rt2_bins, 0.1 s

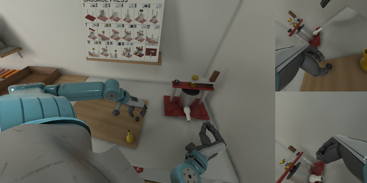R 476 46 151, 82 57 -6, 58 -82 -1, 0, tips 14 42 123, 22 50 125, 4 50 125. L 351 327 56, 0 0 -100, -90 45 0, 35, tips 15 -22 124, 24 -72 126, 6 -71 125. Base. Head 47 42. Camera 110 61 554, 50 54 -67, 74 -68 0

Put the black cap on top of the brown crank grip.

0 128 128 128 128 128 128 255 128 128 128 128 128 128 128 128 128 128 128 122 128 128 128 163 128 128 128 128 128 128 128 128 128 128 128 128 128 128
